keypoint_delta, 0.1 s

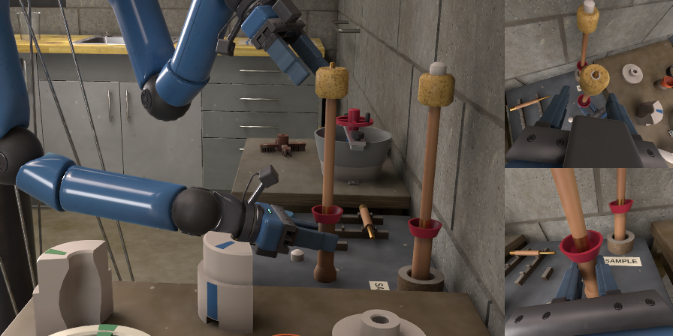R 125 411 1017, 94 27 19, 20 0 -98, 25. L 93 140 1043, 61 69 -40, -55 1 -83, 62. Base. Camera 1244, 0 28 96, 100 -1 0

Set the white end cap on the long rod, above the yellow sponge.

R500502500504501475494501525 L489544522513500519488501481 B500500500
